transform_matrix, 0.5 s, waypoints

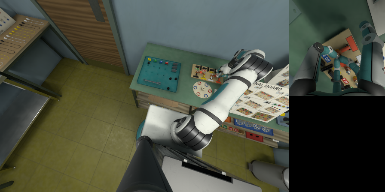R 679 -342 37, -2 -11 -99, -7 99 -11, 9, tips 0 -13 132, 89 -29 145, 8 10 132, -6 10 132, -91 -30 145. Base. Camera -3 200 818, 35 10 -93, 28 -96 0
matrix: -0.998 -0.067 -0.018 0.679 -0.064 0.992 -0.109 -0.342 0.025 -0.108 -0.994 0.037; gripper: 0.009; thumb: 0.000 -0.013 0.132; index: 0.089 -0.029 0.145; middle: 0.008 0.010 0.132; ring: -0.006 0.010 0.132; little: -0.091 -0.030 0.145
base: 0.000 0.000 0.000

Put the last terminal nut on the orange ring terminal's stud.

matrix: -0.998 -0.067 -0.018 0.679 -0.065 0.992 -0.109 -0.341 0.025 -0.108 -0.994 0.037; gripper: 0.011; thumb: 0.000 -0.014 0.132; middle: 0.008 0.011 0.133; ring: -0.006 0.010 0.133
